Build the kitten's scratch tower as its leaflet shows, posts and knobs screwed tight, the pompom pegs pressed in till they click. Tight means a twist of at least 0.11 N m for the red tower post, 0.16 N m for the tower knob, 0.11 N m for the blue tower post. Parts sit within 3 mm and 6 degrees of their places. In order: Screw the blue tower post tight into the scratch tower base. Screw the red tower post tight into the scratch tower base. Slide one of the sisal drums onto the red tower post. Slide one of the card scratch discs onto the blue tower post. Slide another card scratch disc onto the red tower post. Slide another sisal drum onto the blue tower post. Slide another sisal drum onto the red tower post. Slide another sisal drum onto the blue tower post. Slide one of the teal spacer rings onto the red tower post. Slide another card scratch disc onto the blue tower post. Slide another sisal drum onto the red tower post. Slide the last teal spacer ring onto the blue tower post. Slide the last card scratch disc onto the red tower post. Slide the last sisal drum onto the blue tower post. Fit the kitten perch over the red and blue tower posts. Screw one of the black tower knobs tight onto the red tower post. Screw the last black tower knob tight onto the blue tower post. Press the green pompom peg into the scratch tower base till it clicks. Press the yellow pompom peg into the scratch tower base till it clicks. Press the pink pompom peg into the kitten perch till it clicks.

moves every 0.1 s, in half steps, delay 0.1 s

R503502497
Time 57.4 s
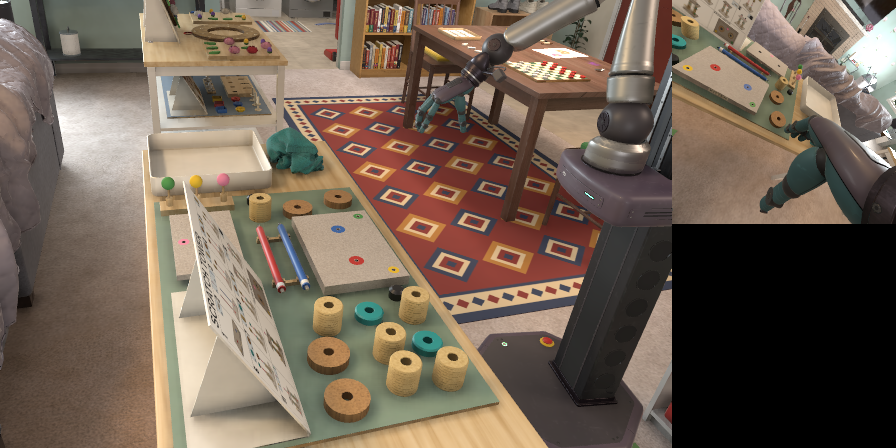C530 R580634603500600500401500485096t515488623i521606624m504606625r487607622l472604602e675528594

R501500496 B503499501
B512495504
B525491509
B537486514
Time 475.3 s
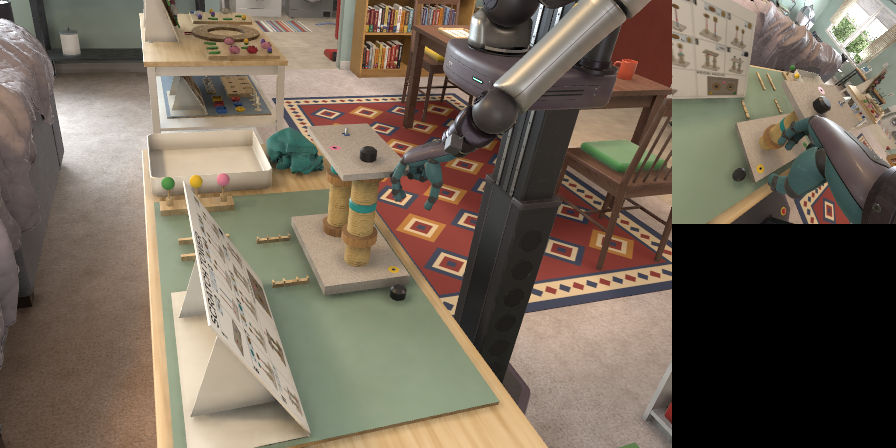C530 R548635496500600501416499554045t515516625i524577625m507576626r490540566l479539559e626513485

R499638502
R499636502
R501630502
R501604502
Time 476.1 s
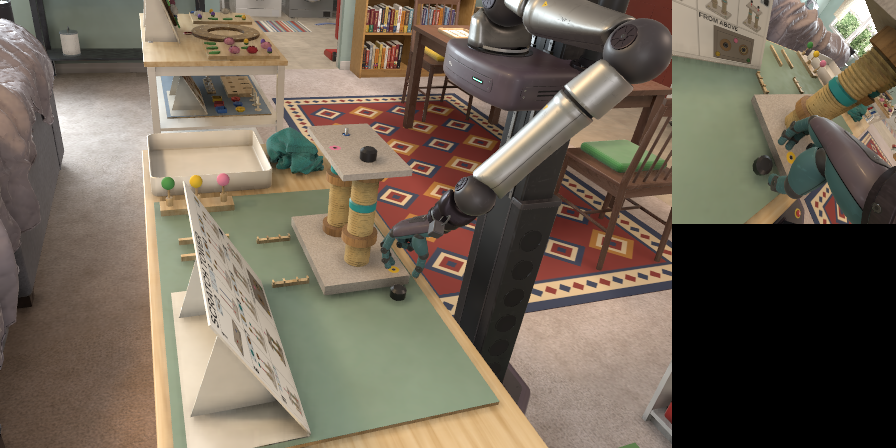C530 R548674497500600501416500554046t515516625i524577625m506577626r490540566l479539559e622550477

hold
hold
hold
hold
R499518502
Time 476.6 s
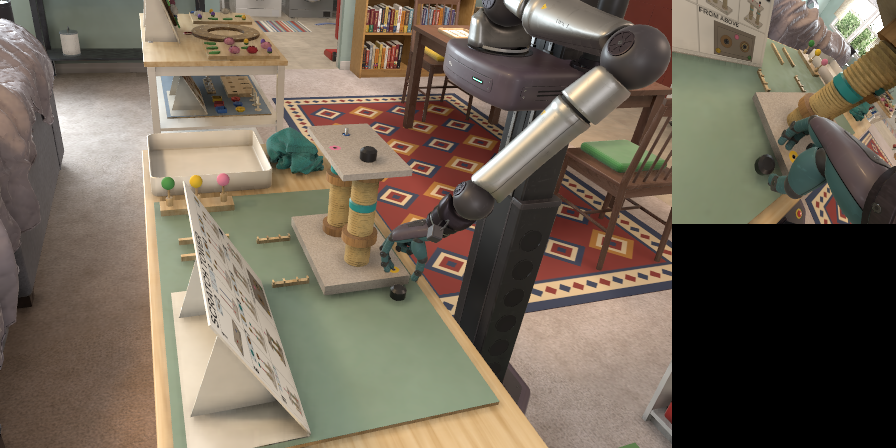C530 R548676497500600500416500554046t515516625i524577625m506577626r490540566l479539559e622552477

R499538502
R499556504
R499560502498498499500t500505500i500495500m500494500
R499554502
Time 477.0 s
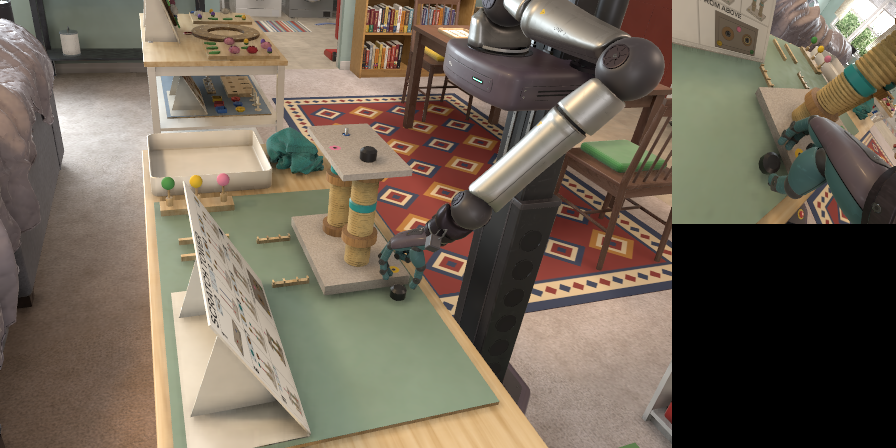C530 R547682497500600500416500554046t515516625i524577625m506577626r490540566l479539559e621557478

R499546502t500505500i500495500m500496501
R500532506t500505500i500495500m500498501
R503530505t500505500i500495500m500500502
Rt500500499i500495500m500505503
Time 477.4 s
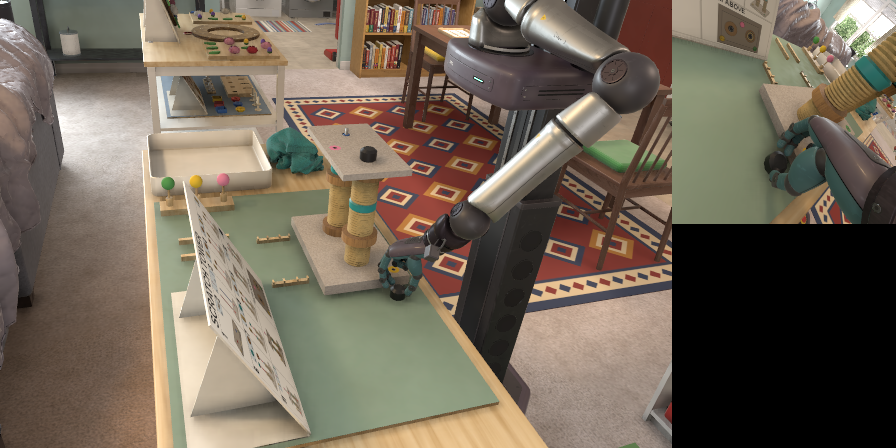C530 R547686497498600501415497553031t515521625i524570626m507565623r490540566l479539559e622563480

Ri500495500
Ri500495500
Ri500494500
Rt500500501i500497500
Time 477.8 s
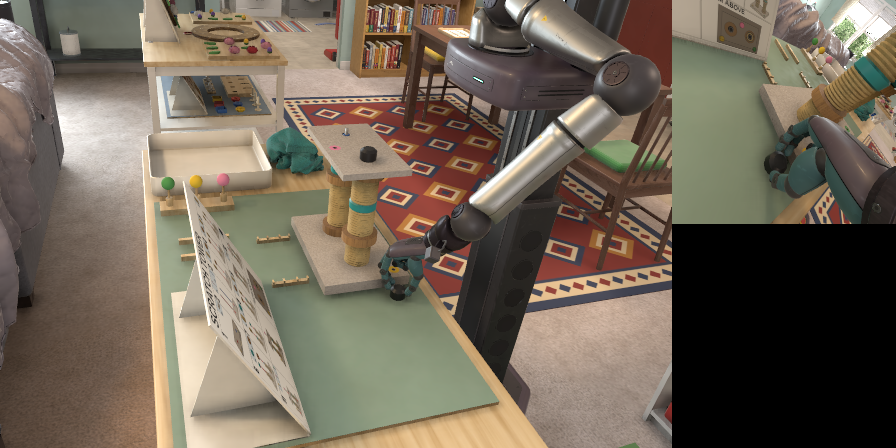C530 R547686497497600502415496553029t515520624i524564626m507564622r490540566l479539559e624564480

Rt500505500i499498499m499504503
Rt500508499i499497498m499503502r500500498l500500498
R503522503r500500497
R505498503t501509499i500496499m500501502l500500497
R503468505t501508499r500500497
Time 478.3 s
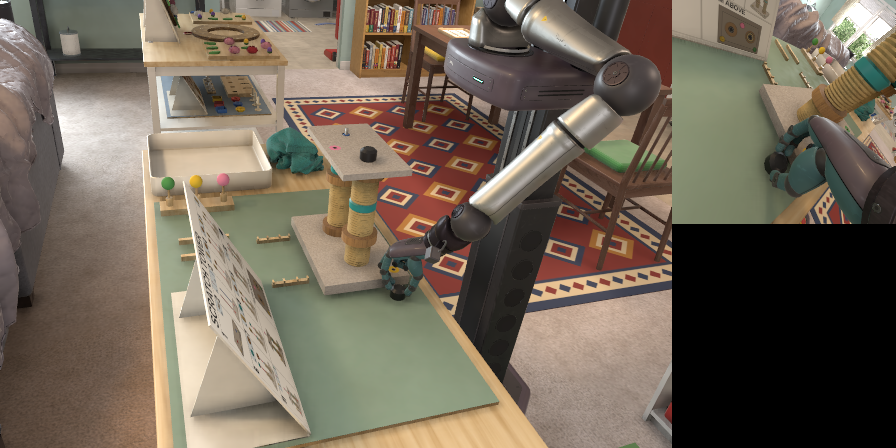C530 R547686496497600502415496553027t515522624i524563625m506565622r490540564l479539558e624564480

R503426505l500501498
R499386504t500504499i499496499m500498500r500501498
R501364502t500504499i499497500m500497500r500501498l500501498
R499364502t499501501i500499501m500498501r500500505l500499504
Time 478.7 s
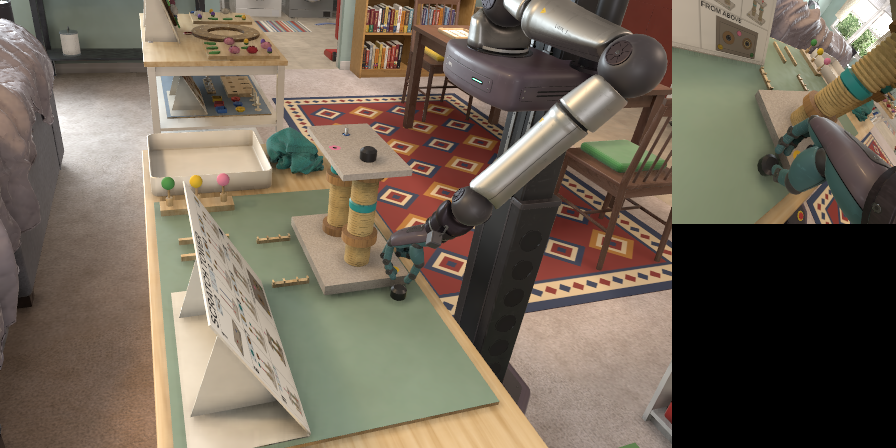C530 R547676497500600500415500553018t516529623i523559624m507565624r490540561l478540555e622552478

R499404502i501499501m500497501
R499450502t499500502i501498501m500497501
Rt500503500i500496500m500496500
Rt500505500i500495500m500495500
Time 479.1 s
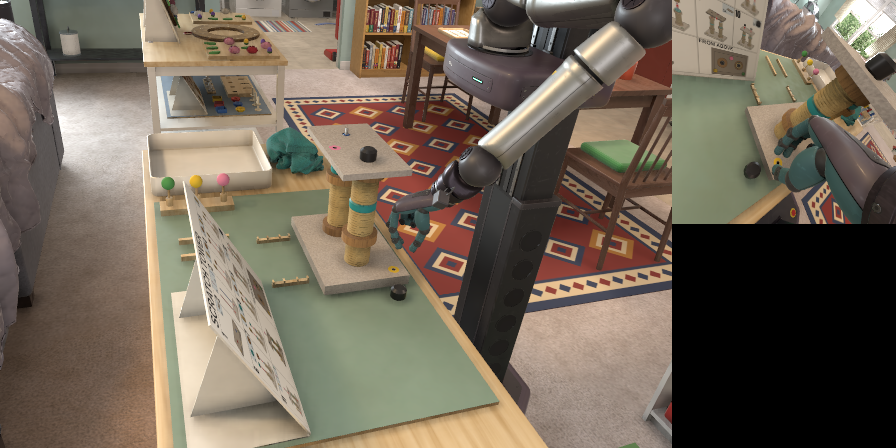C530 R547658497500600500415501553014t515530624i524557625m507562625r490540566l478539559e622535478

Rt500506500i500495500m500495500
Ri500496500m500495500
Rt500504500m500495500
R499502502500496500500t500490500i500515500m500512500
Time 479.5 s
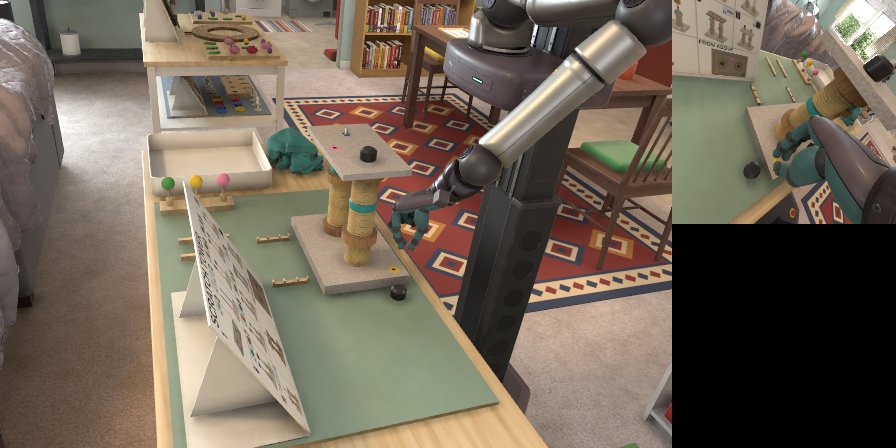C530 R547658497500600500415500553003t515536624i524552626m507556625r490540566l478539559e623535478

R501508502500488500500t500479500i502525500m500521500
R501514502500478500500i501523500m500521500
R501522502500468500500i499514500
R501526502500462500500m500505500
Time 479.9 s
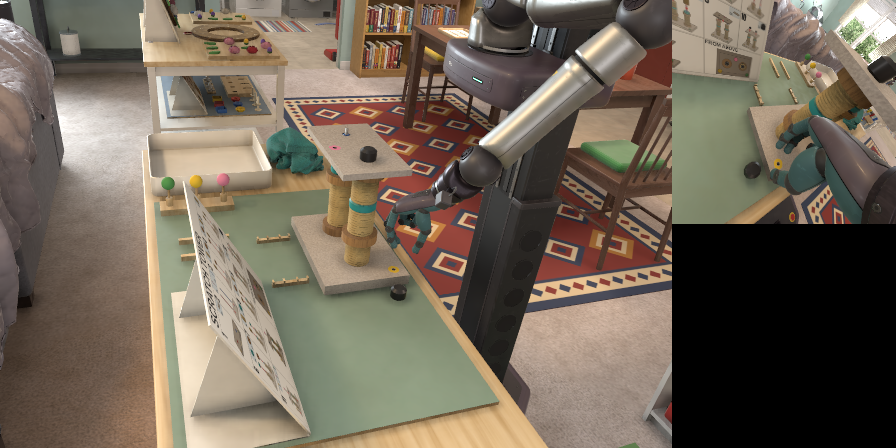C530 R547659497500600500412500548037t515521625i525572626m507573625r490540566l478539559e623536478

R501528502500458500500
R499528502498456499500
R499528502500456500500
R499528502500456500500
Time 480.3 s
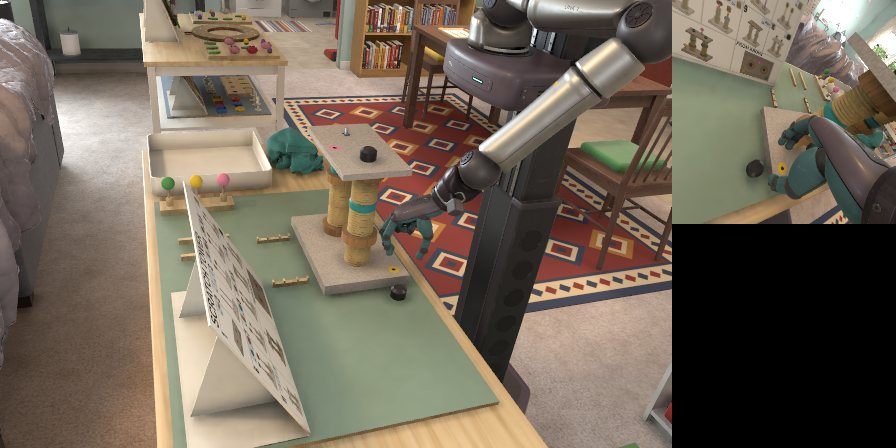C530 R547664497500600500403500526046t515516624i523577626m507577625r490540566l478539559e626542479

R501530502500458500500
R501530502500458500500
R501530502498458499500
R499528502498456501500e523566521
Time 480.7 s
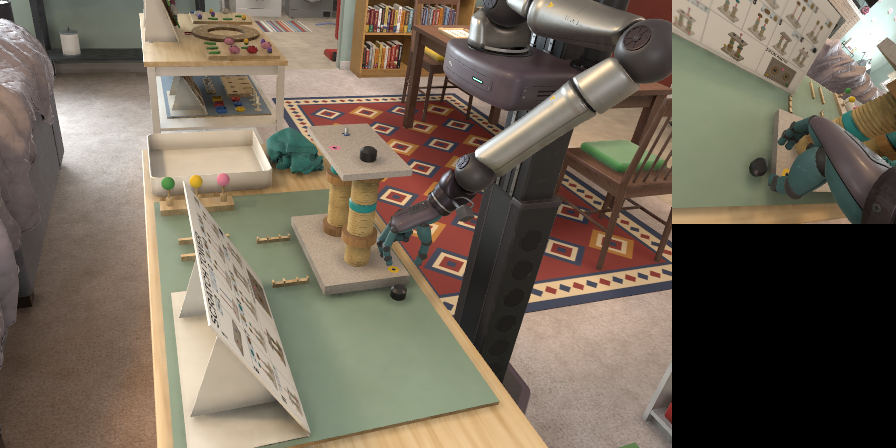C530 R547669497501600501400501501046t515516624i523577626m507577625r490540566l478539559e628551480

R499528502498458501500e525566523
R500524500500462500500e522562525
R500518500500472500500e514542516
R499512502500480500500
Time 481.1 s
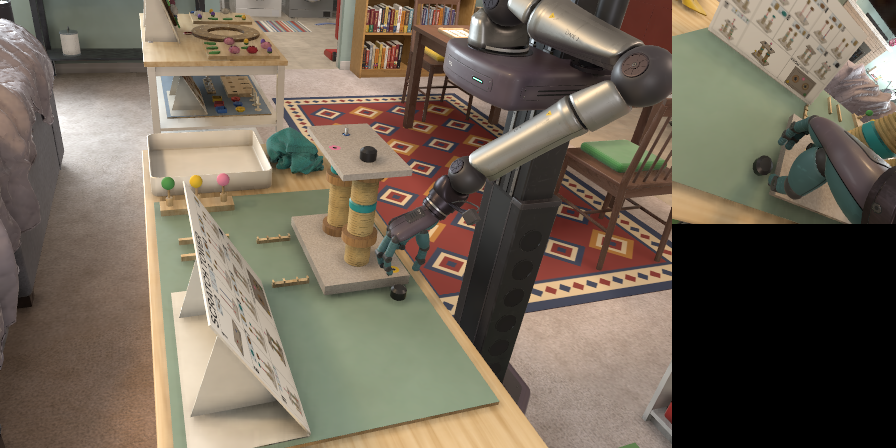C530 R547674497500600500403500476046t515516624i523577626m507577625r490540566l478539559e632561483

R499506502
R499504502498494499500
hold
R499500502500498500500
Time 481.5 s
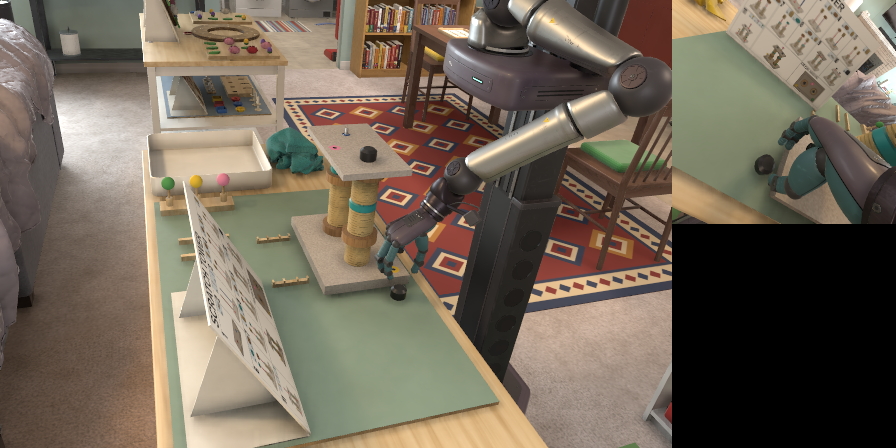C530 R548676497500600500406500467046t515516624i523577626m507577625r490540566l478539559e633565485

R499500502
hold
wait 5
Re491494494
Re472480480
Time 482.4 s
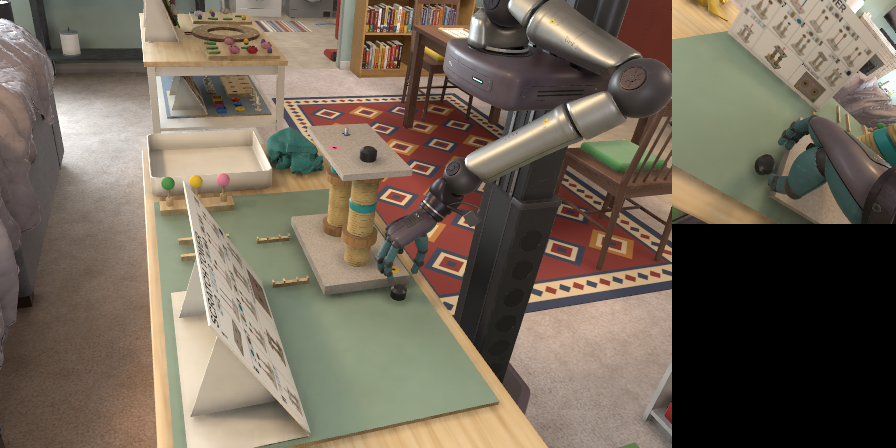C530 R547676497500600500406500466046t515516624i523577626m507577625r490540566l478539559e633566485

Re451468468
R498500501e436460462
Re427458462
R499504502e430468469
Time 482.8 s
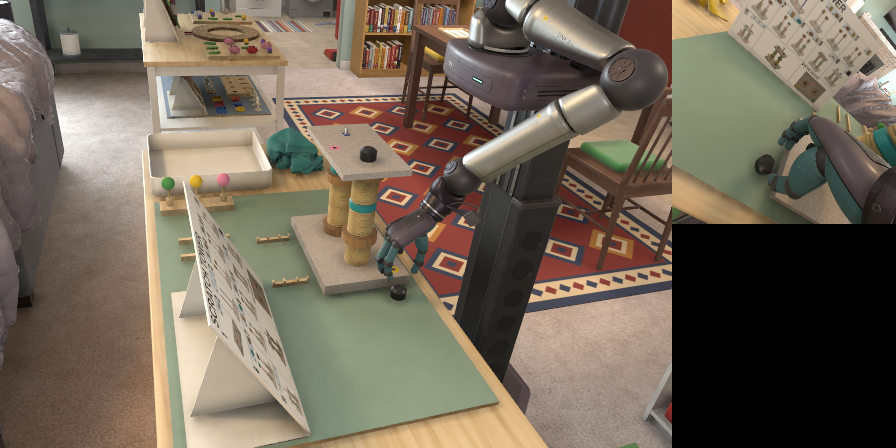C530 R547676497500600500406500466046t515516624i523577626m507577625r490540566l478539559e626561481

R499520502e451496483
R499540502
R500554500498500499500
R499558502t500507500i500494500m500495500e488548507
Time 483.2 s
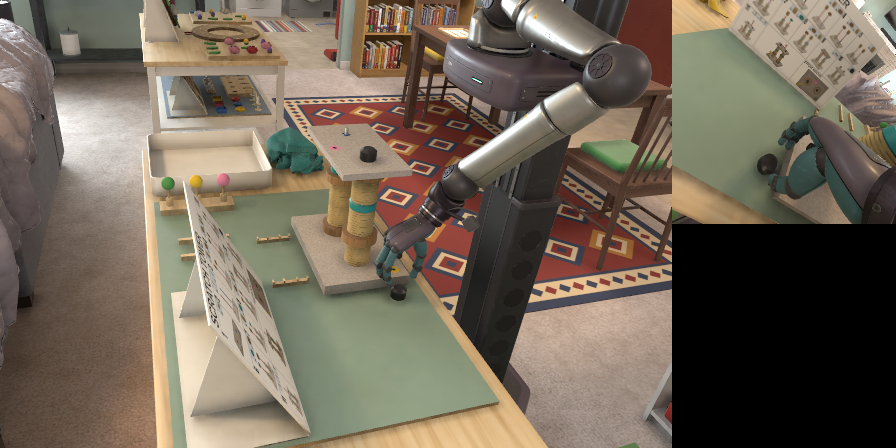C530 R547680496500600500406500466046t515516624i523577626m507577625r490540566l478539559e617559477

R498552501e488542507
R499542502t500506500i500494500m500495500e492536508
R499526502t500501500i500493500m500495500e498522506
Rt500499500i500493500m500495500e501510502
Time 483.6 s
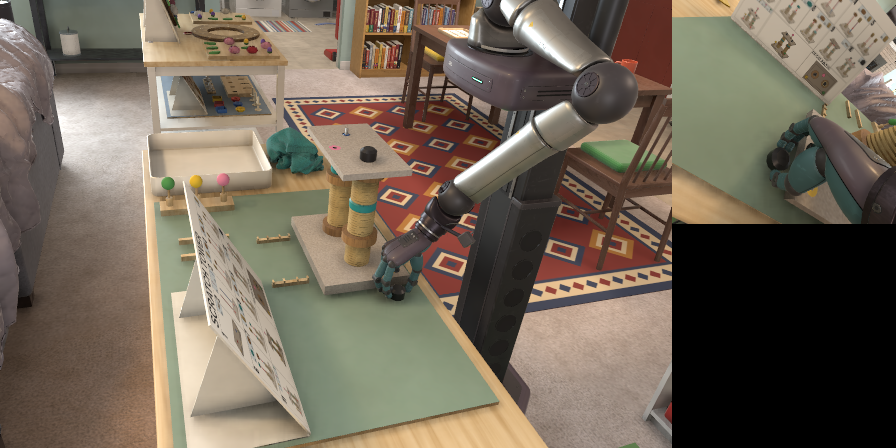C530 R547689496500600500406500466034t515522625i523571626m507572625r490540566l478539559e615567478

Ri500498499m500495500
Rm500495500
Rm500495500
Rt500504499i500497500m500499499
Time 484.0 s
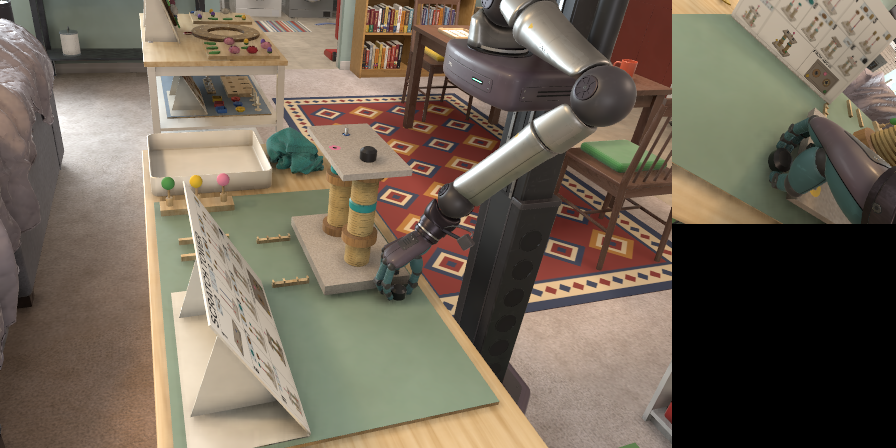C530 R547690496500600500406500466032t515520625i524568625m507567626r490540566l478539559e615568479

Rt501510498i500495499m499498498r500500498l501500499
Rt501515497i499493499m499496498r500500497l501500497
Rm499494498
R499492502t501509499i499495499m500496499r500500497
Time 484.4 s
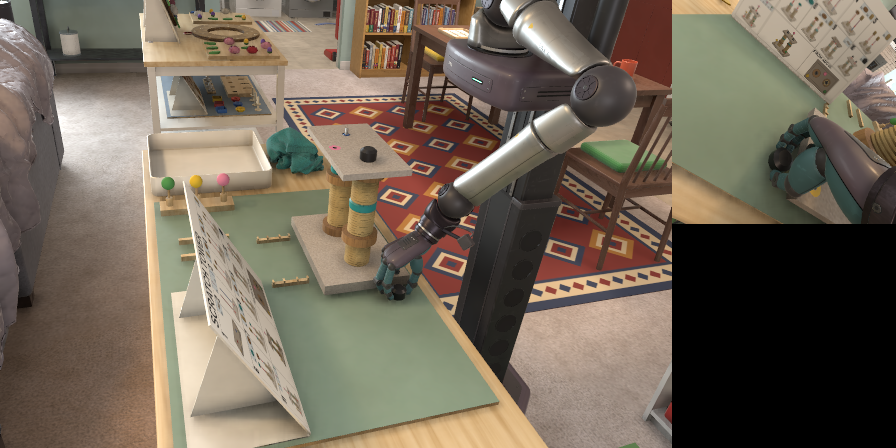C530 R547690496500600500406500466030t515522624i524567625m506567625r490540564l479539558e615568479

R500468500r500500497l501500498
R498442491500498500500l501501498
R493420463500492500500r500500497l500501498
R486410434500484500500t500509498r500500497l500500498
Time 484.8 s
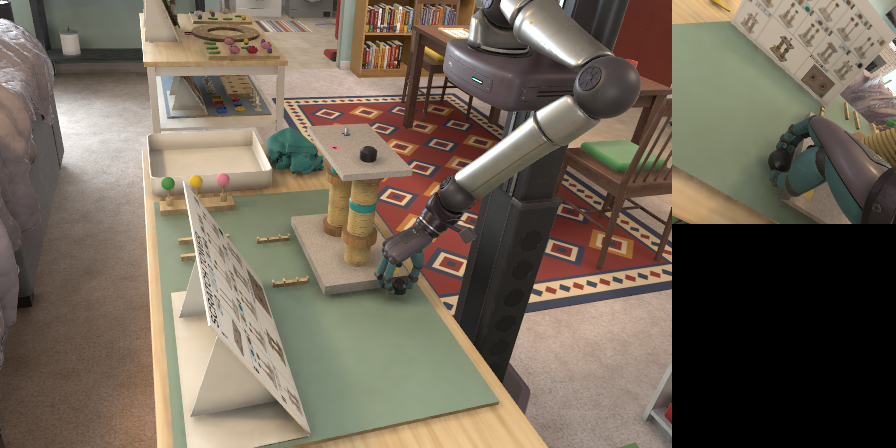C530 R547684495500600500406500466030t515522624i523567625m506567625r490540561l479540555e615564477

R483404417500480500500e491394485
R481400416500478500500r500501497l500500498
R485390432500470500500
R488380451500464500500
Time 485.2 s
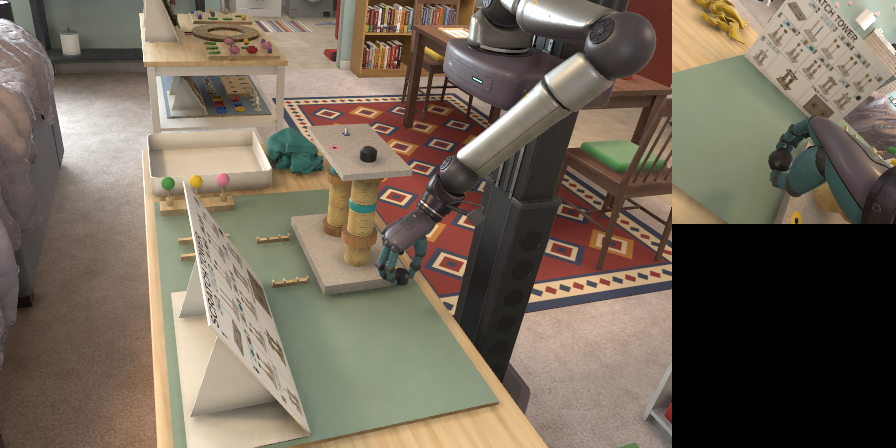C530 R544668482500600500411500455030t514522624i523567625m506567625r491540558l479540553e613547475

R495370474500458500500r499501499l500501499e475372510
R499366489500456500500
R500364500500456500500t501511498i500494498m500495498r499501499l500501499
R501364502498456499500t501512498i499493498m500494498r500502499l500501499
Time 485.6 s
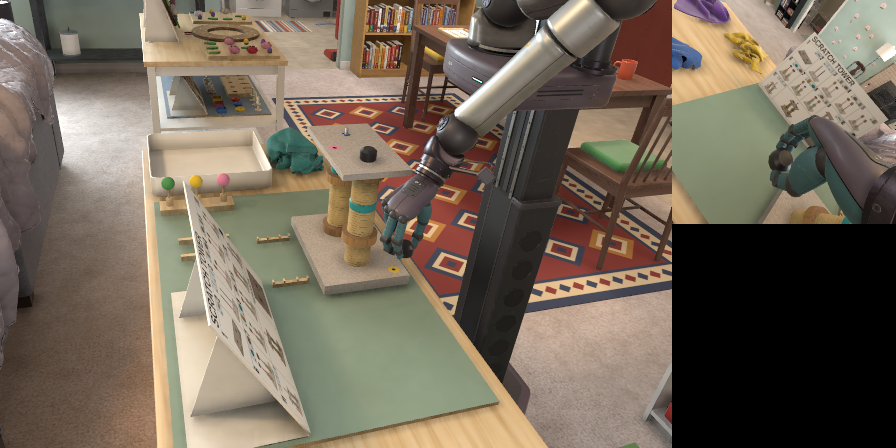C530 R543645476500600500424500435030t514522624i523566625m506567625r490541557l478541552e608525476

R501366504498456499500t501513497e465360553
R501366504500456500500e464358571
R498366508501454498500e462356587
R494370515501452498500
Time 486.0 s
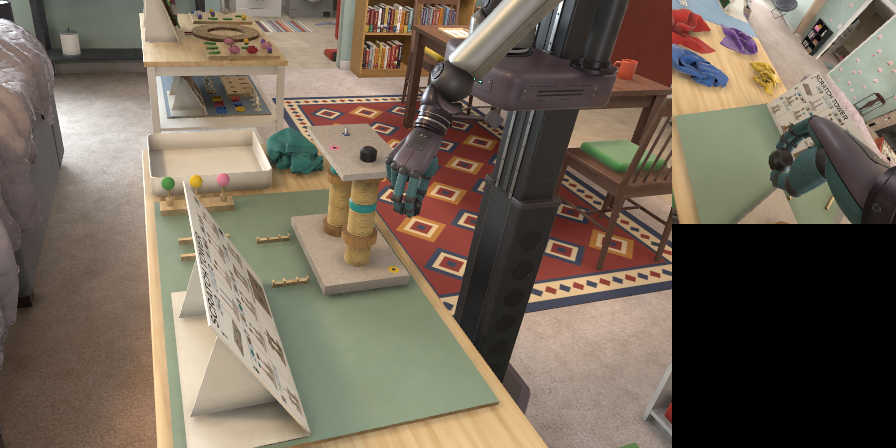C530 R543622477499600500444500417029t514522624i523566625m506567625r490543556l478542551e602501484

R486394536501440498500
R479424556500430500500e420434559
R469460579500418500500e401482521
R465484594500412500500e389516495
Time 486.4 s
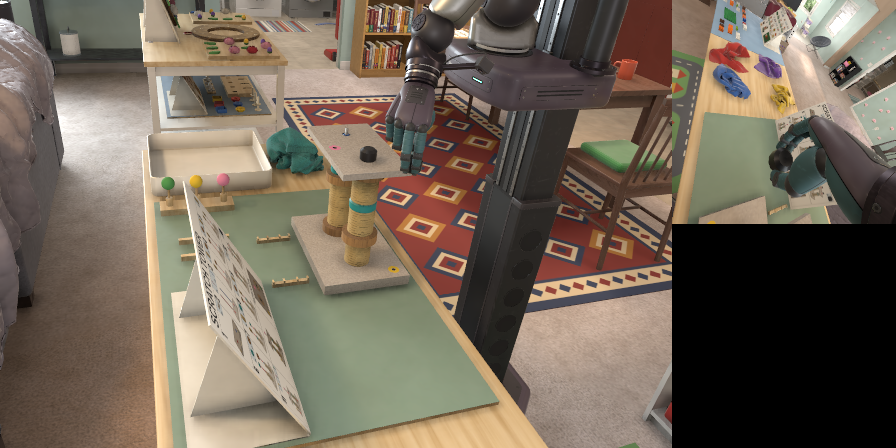C530 R541605483499600500477500403029t514522624i523566625m506567625r490543556l478542551e592481499

R460500603501410498500e379536486
R460504610501408498500e379546486
R457506613501408498500e384550492
R459506613501408498500e395552497
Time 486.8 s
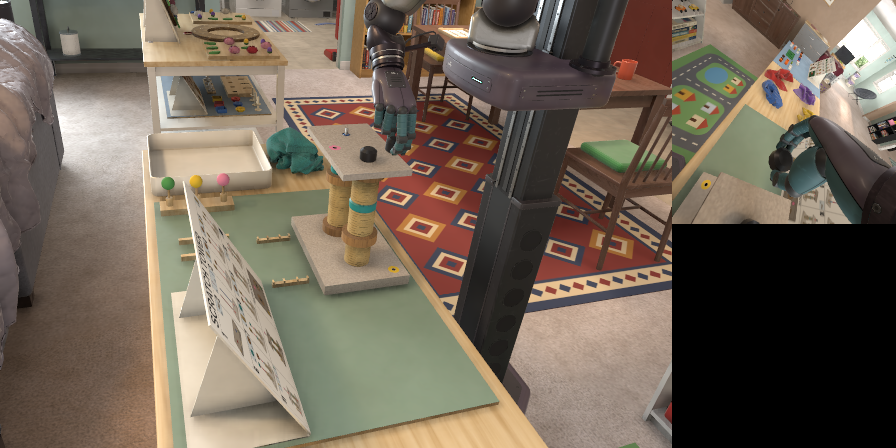C530 R534604499499600500530500405029t514522624i523566625m506567625r490543556l478542551e574484498

R457508613501408498500e405552499
R460508611502408499500
R458508611502408499500
R458506611502408499500
